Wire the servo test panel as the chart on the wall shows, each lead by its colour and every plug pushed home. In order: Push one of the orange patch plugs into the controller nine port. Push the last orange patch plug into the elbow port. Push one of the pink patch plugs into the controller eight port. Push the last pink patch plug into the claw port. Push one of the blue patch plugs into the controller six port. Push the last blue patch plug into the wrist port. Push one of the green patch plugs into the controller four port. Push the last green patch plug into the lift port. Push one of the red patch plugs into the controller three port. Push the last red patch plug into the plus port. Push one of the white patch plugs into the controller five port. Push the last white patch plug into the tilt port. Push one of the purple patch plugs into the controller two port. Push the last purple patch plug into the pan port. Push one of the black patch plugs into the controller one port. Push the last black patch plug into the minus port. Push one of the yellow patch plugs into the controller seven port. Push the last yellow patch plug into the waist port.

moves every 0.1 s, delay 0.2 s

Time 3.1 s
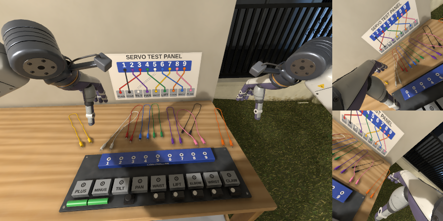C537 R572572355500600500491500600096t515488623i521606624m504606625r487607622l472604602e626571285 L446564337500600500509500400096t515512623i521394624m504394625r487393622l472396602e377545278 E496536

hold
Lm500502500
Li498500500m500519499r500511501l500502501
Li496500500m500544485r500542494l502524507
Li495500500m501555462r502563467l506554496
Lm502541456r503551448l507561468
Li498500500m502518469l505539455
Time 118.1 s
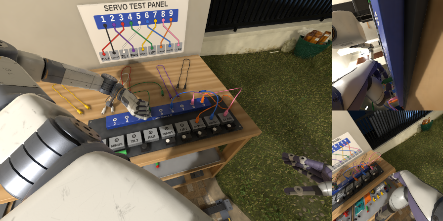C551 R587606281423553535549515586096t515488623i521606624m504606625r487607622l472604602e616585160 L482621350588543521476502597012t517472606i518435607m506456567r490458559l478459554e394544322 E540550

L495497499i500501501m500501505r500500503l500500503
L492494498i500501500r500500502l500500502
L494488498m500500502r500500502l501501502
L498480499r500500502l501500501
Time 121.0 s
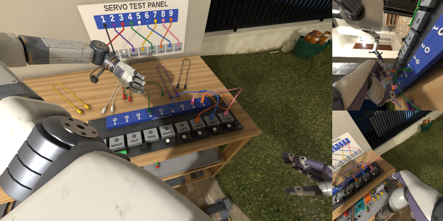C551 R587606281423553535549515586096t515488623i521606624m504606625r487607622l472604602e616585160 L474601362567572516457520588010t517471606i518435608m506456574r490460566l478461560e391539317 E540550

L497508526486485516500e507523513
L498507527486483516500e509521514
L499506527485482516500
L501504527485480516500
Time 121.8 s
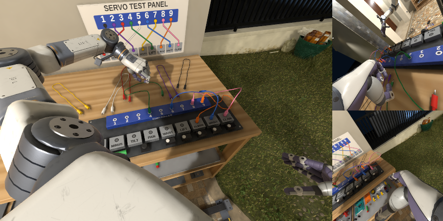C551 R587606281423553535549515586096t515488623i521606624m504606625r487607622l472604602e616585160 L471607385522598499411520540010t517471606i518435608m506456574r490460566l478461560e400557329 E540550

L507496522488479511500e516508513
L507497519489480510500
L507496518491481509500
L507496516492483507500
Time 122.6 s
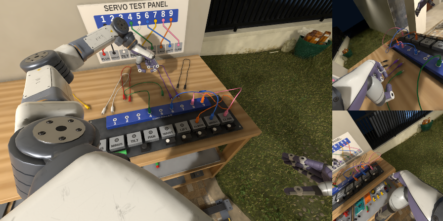C551 R587606281423553535549515586096t515488623i521606624m504606625r487607622l472604602e616585160 L476604398505597478401503490010t517471606i518435608m506456574r490460566l478461560e412563338 E540550

L501499503498496501500
hold
hold
L503504489498501500500
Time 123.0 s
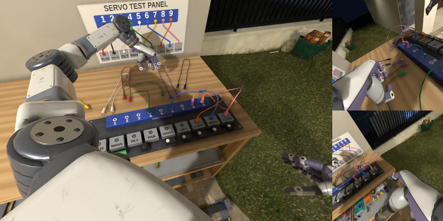C551 R587606281423553535549515586096t515488623i521606624m504606625r487607622l472604602e616585160 L476604400504597475402500483010t517471606i518435608m506456574r490460566l478461560e413563339 E540550

L506509479495502499500
L511520474492503499500
L515530476490503499500
L520541483489504499500
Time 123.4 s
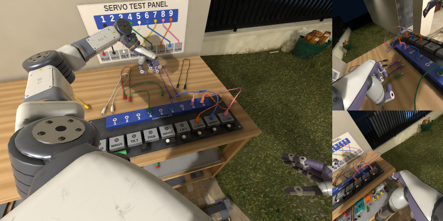C551 R587606281423553535549515586096t515488623i521606624m504606625r487607622l472604602e616585160 L479607393505595469401500485010t517471606i518435608m506456574r490460566l478461560e411563338 E540550

L521544493490504499500
L520541498492503499500
L516533501495502499500
L511525501
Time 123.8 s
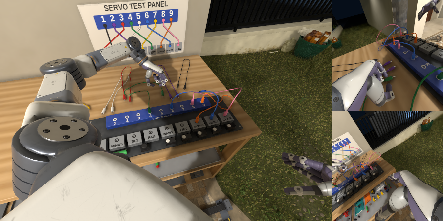C551 R587606281423553535549515586096t515488623i521606624m504606625r487607622l472604602e616585160 L487624388504589456400500490010t517471606i518435608m506456574r490460566l478461560e419572341 E540550

L508519501
L506514501
L505510500
L503505500
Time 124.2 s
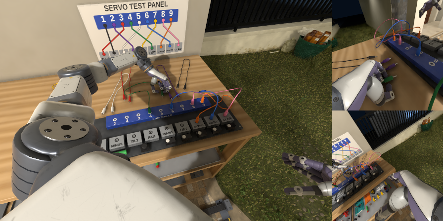C551 R587606281423553535549515586096t515488623i521606624m504606625r487607622l472604602e616585160 L492633389505589454400500491010t518471606i518435608m506456574r490460566l478461560e425576343 E540550

L501504500
hold
hold
Lt499495501i500504501
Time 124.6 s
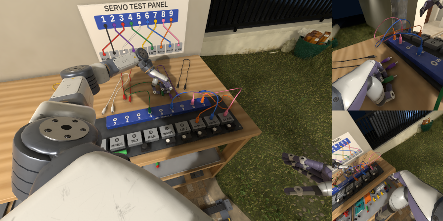C551 R587606281423553535549515586096t515488623i521606624m504606625r487607622l472604602e616585160 L492633389505589454400500491010t518471606i518436607m506456574r490460566l478461560e426577344 E540550

hold
Li500505500
Lt499497500i500505500
Li501505500
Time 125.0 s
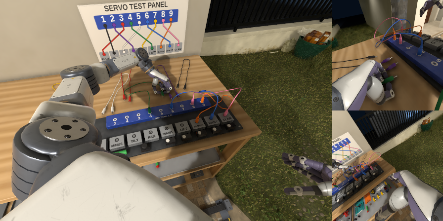C551 R587606281423553535549515586096t515488623i521606624m504606625r487607622l472604602e616586160 L492633389505589454400501491005t518467607i518439608m506456574r490460566l478461560e426577344 E540550

Lt499501500i500501500
Lt500496498i501505498m500500499r500500499l500500499
Lt500490495i502510495m500500497r500500497l501500497
Lt501486493i503513493
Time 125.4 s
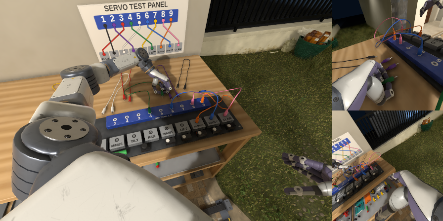C551 R587606281423553535549515586096t515488623i521606624m504606625r487607622l472604602e616585160 L492633389505589454400501491002t519466606i519443607m507456574r490460566l478461559e426577343 E540550

Lm500500497r500500497l501499497
L499501500m500500497r500500497l501500497
L499497500m500500497r500500497l500500498
L499490500500500500500t501487494i503513493m500500497r500500497l500500498
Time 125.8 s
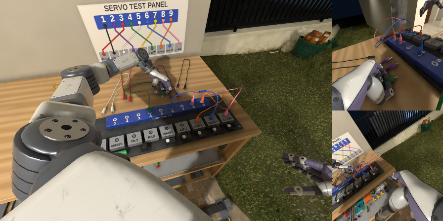C551 R587606281423553535549515586096t515488623i521606624m504606625r487607622l472604602e616585160 L492633389505589454400501491000t518465605i519443607m507456569r490460562l479461555e426577343 E540550

L500481500502501499500t500489495i502512494m500500497r500500497l500500498
L500476498507505496500t500493497i501508496m500500497l500499498
L501475496512509492500t500495498i500506497m500500497r500499497l500499498
L502475494516512489500m500500497
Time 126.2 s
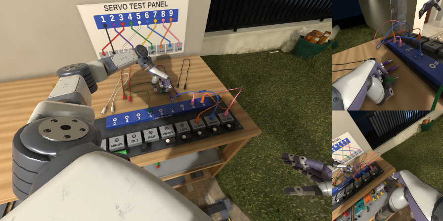C551 R587606281423553535549515586096t515488623i521606624m504606625r487607622l472604602e616585160 L492627388505591458400503494000t517465606i523444608m507456566r490460559l479460553e423574343 E540550

L503475491519513488500t501494497m500499498l500499499
L504474489520514487500r499499499l500499499
L504475487520514487500t501492496i501507496m500499499r499498499
L505476485520514487500t501491495i502509495
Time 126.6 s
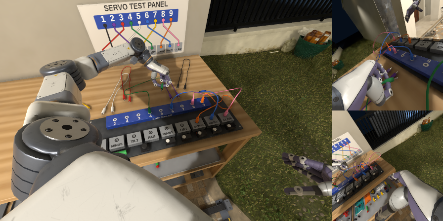C551 R587606281423553535549515586096t515488623i521606624m504606625r487607622l472604602e616585160 L494615385516597485404519519002t517466606i519444608m507455563r490459557l478459551e414569339 E540550

L505477484520514487500t501490494i502510494
L505479485518514488500t501488494i502511494
L505483486515512489500t501487493i501512493r500499500
L504489490511508492500t501491496i502509495r500499499
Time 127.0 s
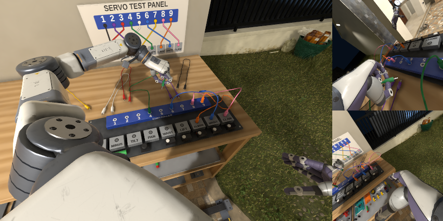C551 R587606281423553535549515586096t515488623i521606624m504606625r487607622l472604602e616585160 L497607381530595505413526541001t517465606i519444608m507455563r490458556l478458551e406564334 E540550

L501495495t501494497i499506497
L500499499501501499500i497504498
L500500501i498505497
hold
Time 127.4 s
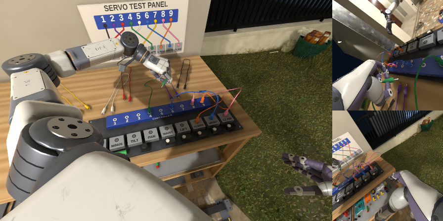C551 R587606281423553535549515586096t515488623i521606624m504606625r487607622l472604602e616585160 L498604378538592513418527550002t516466606i520444608m507455563r490457556l478458551e403561332 E540550

hold
hold
hold
hold
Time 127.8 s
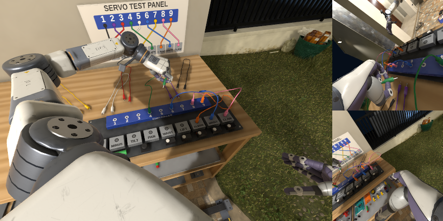C551 R587606281423553535549515586096t515488623i521606624m504606625r487607622l472604602e616585160 L498604378538592512418527550002t517466606i518443608m507455563r490457556l478458551e403562332 E540550

L504494488505503497500
L509487476510507493500
L513485463515510490500
L516488456517512488500t500493497i502508496
L519493451519513487500t500491496i502509495
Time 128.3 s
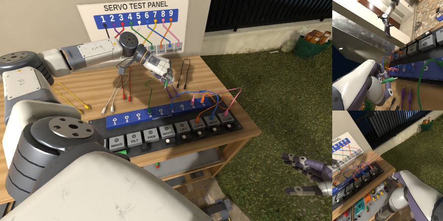C551 R587606281423553535549515586096t515488623i521606624m504606625r487607622l472604602e616585160 L502599370546586520425526560002t517466606i518443608m507455563r490457556l478458551e399557328 E540550

L520497449519513486500t500490495i502511494
L519501449519513486500t501489494i502511493
L518505450519514486500t502487493i502513492
L517515456518513487500
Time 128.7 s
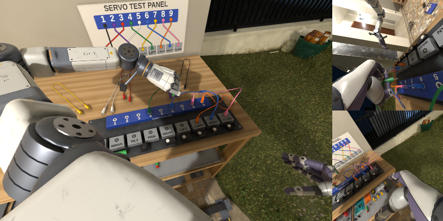C551 R587606281423553535549515586096t515488623i521606624m504606625r487607622l472604602e616585160 L511597350566568532442519579001t516465606i519444608m507455563r490457556l478458551e395549323 E540550

L514524465516512488500
L509531476512509491500t501488494i501511493
L504533488508505495500t501493496i501508496
L502529495t501494497i498505498
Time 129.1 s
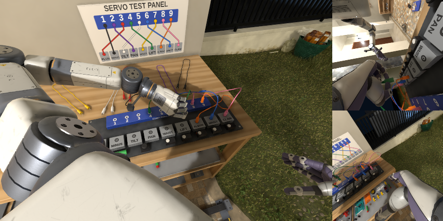C551 R587606281423553535549515586096t515488623i521606624m504606625r487607622l472604602e616585160 L518605335580549534458507590001t516465606i522444608m507455563r490457556l478458551e396553325 E540550

L500522499501501499500i495502499
L500514500i498505497
L500507500i500506496
L500503500
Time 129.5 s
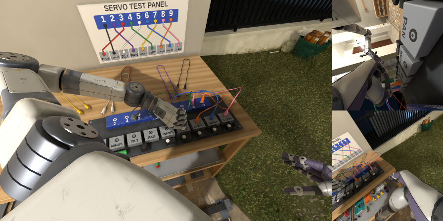C551 R587606281423553535549515586096t515488623i521606624m504606625r487607622l472604602e616585160 L518615333582546534460505591001t515465606i519443608m507455563r490457556l478458551e398558327 E540550

hold
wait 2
L500501499
L501502499
L501502499
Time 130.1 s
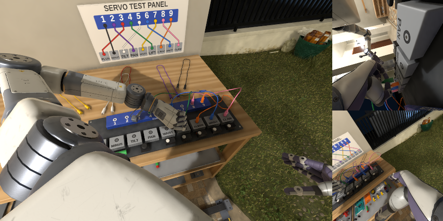C551 R587606281423553535549515586096t515488623i521606624m504606625r487607622l472604602e616585160 L518616333582546534460505591001t515465606i518443608m507455563r490457556l478458551e398558327 E540550

L501501499
hold
hold
hold
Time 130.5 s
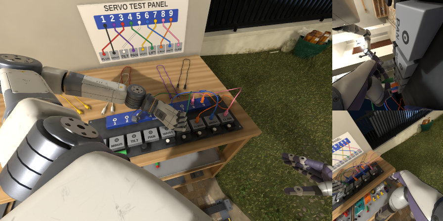C551 R587606281423553535549515586096t515488623i521606624m504606625r487607622l472604602e616585160 L519616333582546534460505591001t515465606i518443608m507455563r490457556l478458551e398559327 E540550

L500503500499500501500
L499505500
L499505500
L500505500
L500503500
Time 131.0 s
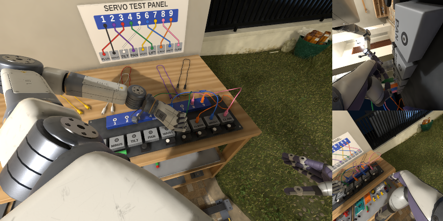C551 R587606281423553535549515586096t515488623i521606624m504606625r487607622l472604602e616585160 L518618333582547533460505591001t515465606i518443608m507455563r490457556l478458551e398560327 E540550

L499502501t501494497i502508496
L498502501t501493496i502509495
L499502502t501491495i502510494
L499502502t502490495i502511494
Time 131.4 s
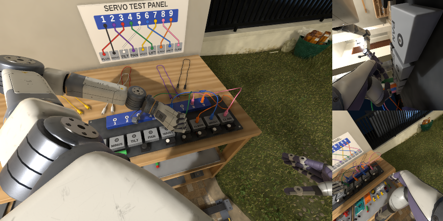C551 R587606281423553535549515586096t515488623i521606624m504606625r487607622l472604602e616585160 L518618333582547533460505591001t515465606i519443608m507455563r490457556l478458551e398560327 E540550

Lt502489494i502513493
Lt502488493
Li498512492
Lt504488494i501513491
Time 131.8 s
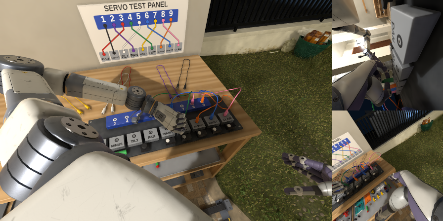C551 R587606281423553535549515586096t515488623i521606624m504606625r487607622l472604602e616585160 L518619333582547533460505591001t514465605i522443608m507455563r490457556l478458551e398560327 E540550

Lt504490495i503512492
Lt504488494i503514491
L500501502
L499502503t503491496i503512493
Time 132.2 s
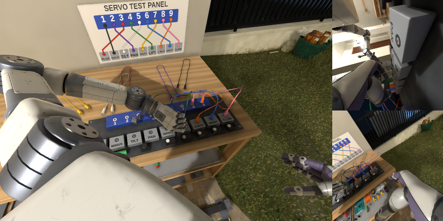C551 R587606281423553535549515586096t515488623i521606624m504606625r487607622l472604602e616585160 L518619333582547533460505591001t514465605i518443608m507455563r490457556l478458551e398560327 E540550

L499503503t503489495i503513492
L499504503t503487493i503515490
L500506503t504485492i504517488
L500507503500500500500t504484491i504518487
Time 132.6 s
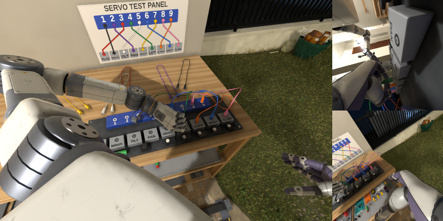C551 R587606281423553535549515586096t515488623i521606624m504606625r487607622l472604602e616585160 L518619334582547533460505591001t514465605i518443608m507455563r490457556l478458551e398560327 E540550

L499507503
L498508503
L499509503
L499510503
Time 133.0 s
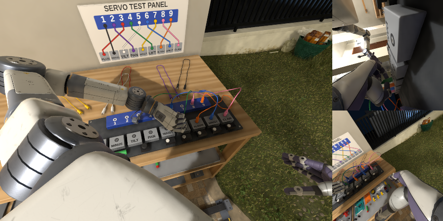C551 R587606281423553535549515586096t515488623i521606624m504606625r487607622l472604602e616586160 L518620334582546533460505592000t514464605i519443608m507455563r490457556l478458551e399561328 E540550

hold
L499506504
hold
hold
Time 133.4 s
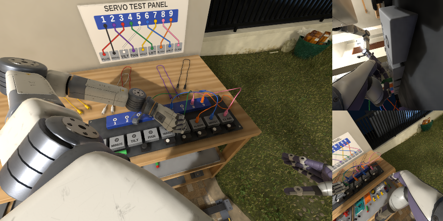C551 R587606281423553535549515586096t515488623i521606624m504606625r487607622l472604602e616586161 L518622334582546533460505592000t514464605i519443608m507455563r490457556l478458551e399562328 E540550

L499504503
L499500502
hold
L500500502
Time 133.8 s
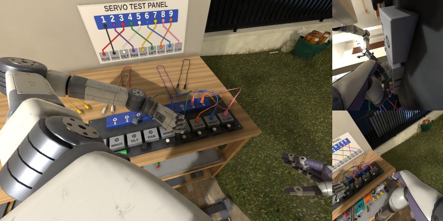C551 R587606281423553535549515586096t515488623i521606624m504606625r487607622l472604602e616586160 L518622334582547533460505592000t514464605i519443608m507455563r490457556l478458551e399561328 E540550

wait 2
Lt503487494i503516489
Lt501494498i501507496
Lt500501500i500499500
Lt500503501i500497500
Lt500505501i500496500
L500500502t501507501i499493500m500501504r500502504l500501503
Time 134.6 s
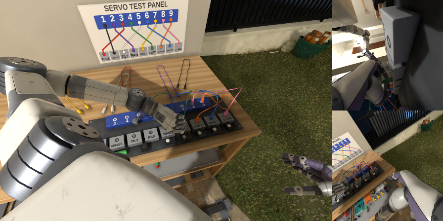C551 R587606281423553535549515586096t515488623i521606624m504606625r487607622l472604602e616585160 L518622334582547533460505592003t514466605i519441608m507455563r490457556l478458551e399561328 E540550

Lt502504500i498493499m500501506r500501503
Lt503501500i499496499m500500506r500502507l501502506
Li500500499m500500506r500501504
L496498498i500502500m500500505l500500503
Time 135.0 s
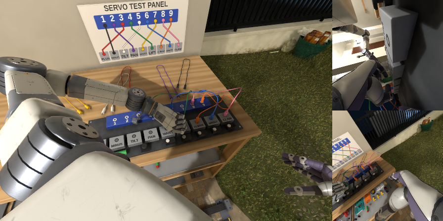C551 R587606281423553535549515586096t515488623i521606624m504606625r487607622l472604602e616585160 L518622334582547533460505591012t515472606i517434608m507456567r490458559l478460553e399561327 E540550

L492495496m500501504r500500502l500500502
L493486497r500500502
L497476499499499500500r500500502
L496462502497497501500m500500501r500500502l501500501
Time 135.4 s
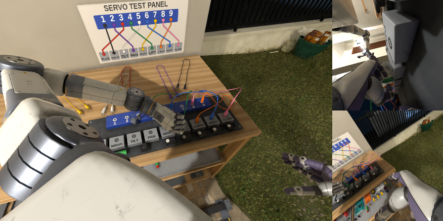C551 R587606281423553535549515586096t515488623i521606624m504606625r487607622l472604602e616585160 L515619333582547533460505591010t517471606i518435607m507457573r490459564l478461558e397558326 E540550

L492452506495495503500
L478455515492493504500e484462477
L464465525490491505500
L453479534488489505500
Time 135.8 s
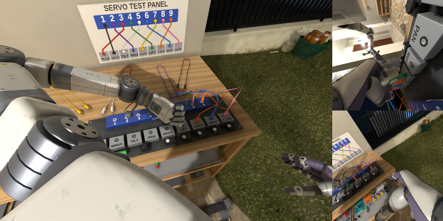C551 R587606281423553535549515586096t515488623i521606624m504606625r487607622l472604602e616585160 L513603335579551535455509589010t517471606i518435607m507457574r490459565l479461559e392544320 E540550

L448491538486487506500
L447499539485485507500
L447501538483484508500
L447501538481483509500
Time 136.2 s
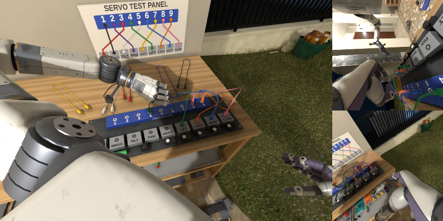C551 R587606281423553535549515586096t515488623i521606624m504606625r487607622l472604602e616585160 L492596349568563537440520577010t517471606i518435607m507457574r490459566l479461559e388530308 E540550

L448500538480482510500
L450500537480481511500
L453501535480480511500
L456501532480480511500
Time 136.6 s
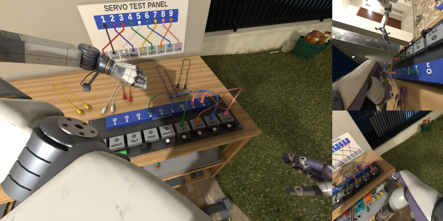C551 R587606281423553535549515586096t515488623i521606624m504606625r487607622l472604602e616585160 L469597364550581531420529552010t517471606i518435607m507457574r490459566l479461559e390522306 E540550

L458500530480480511500
L460500529480481511500e511494513
L462501528480481510500
L463504527480480510500
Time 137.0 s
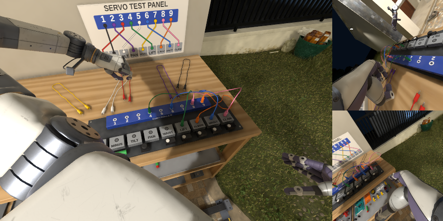C551 R587606281423553535549515586096t515488623i521606624m504606625r487607622l472604602e616585160 L447598378528595514404526514010t517471606i518435607m507457574r490459566l479461559e394518310 E540550

L465507526480480511500
L471514522480481511500
L477520517482483510500
L485524511486487507500
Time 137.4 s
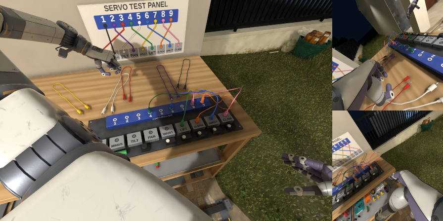C551 R587606281423553535549515586096t515488623i521606624m504606625r487607622l472604602e616585160 L433600386515599493402514484010t517471606i518435607m507457574r490459566l479461559e400520319 E540550

L493522505492492504500
L499515501497496503500
hold
L501500499500500500500
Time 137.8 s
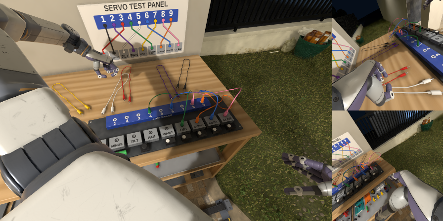C551 R587606281423553535549515586096t515488623i521606624m504606625r487607622l472604602e616585160 L427609389509597477406501467010t517471606i518435607m507457574r490459566l479461559e402525325 E540550

hold
hold
L505506489496502499500
L511513478492504498500
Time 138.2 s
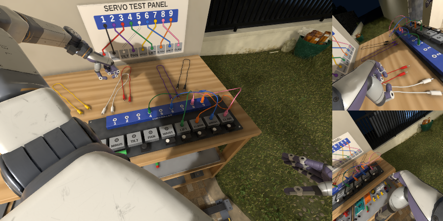C551 R587606281423553535549515586096t515488623i521606624m504606625r487607622l472604602e616585160 L428609389509597477406500467010t517471606i518435607m507457574r490459566l479461559e402525325 E540550

L519526475488506497500
L523536481487506497500
L519535490489505497500
L512525498494503498500
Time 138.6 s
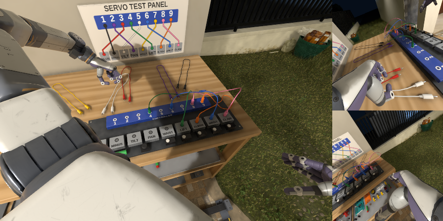C551 R587606281423553535549515586096t515488623i521606624m504606625r487607622l472604602e616586160 L434617381510593464404500473010t517471606i518435607m507457574r490459566l479461559e402532328 E540550

L509518501497502499500
L508516501498501499500
L507517502
L507517503499500500500
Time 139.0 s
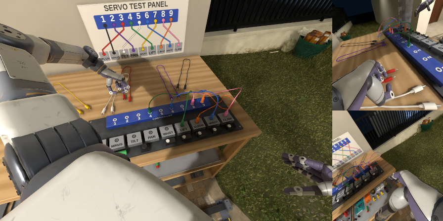C551 R587606281423553535549515586096t515488623i521606624m504606625r487607622l472604602e616585160 L439627379511589456403500477010t517471606i518435607m507457574r490459566l479461559e401546330 E540550

L507514503
L506510502
L503506501
Li500499501
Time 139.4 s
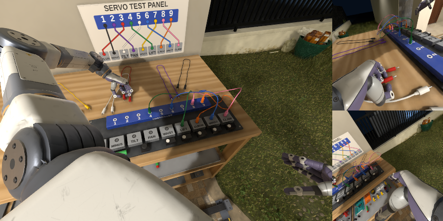C551 R587606281423553535549515586096t515488623i521606624m504606625r487607622l472604602e616585160 L442633380511588454403500477010t517471606i518436607m507457574r490459566l479461559e405547334 E540550

hold
hold
Lt499496501i500503501
Li500504501
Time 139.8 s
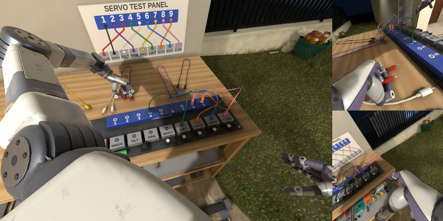C551 R587606281423553535549515586096t515488623i521606624m504606625r487607622l472604602e616586160 L442634381511588455403500477009t519471606i518437607m507457574r490459566l479461559e406547335 E540550

Lt499495501
Li500505500
Lt499497500
Li501505500
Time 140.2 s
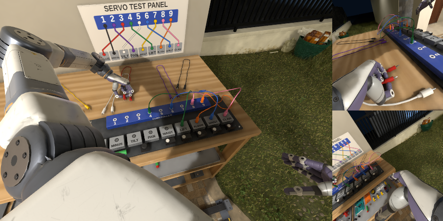C551 R587606281423553535549515586096t515488623i521606624m504606625r487607622l472604602e616586160 L443633381511589455403500477004t519467606i518440608m507457574r490459566l479461559e406547335 E540550

Lt499497498i501504498m500500499
Lt500492495i502509495m500500497r500500497l500500498
L498504498t500486492i502513492
L498500498m500500497r500500497l501500497
